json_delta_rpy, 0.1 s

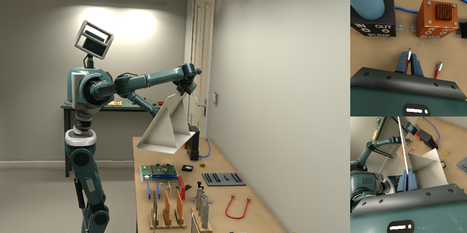R 460 -405 466, 12 78 -61, 70 -50 -51, 3. L 606 168 42, 52 -23 -82, -38 -93 1, 13. Base. Camera -99 -2049 740, 30 93 -23, 95 -30 5

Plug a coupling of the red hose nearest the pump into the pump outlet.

{"right": {"grip": 0.00}, "left": {"position": {"x": 10.9, "y": 15.3, "z": 0.4}, "rotation": {"roll": -0.1, "pitch": 0.0, "yaw": 4.0}, "grip": 0.00}}
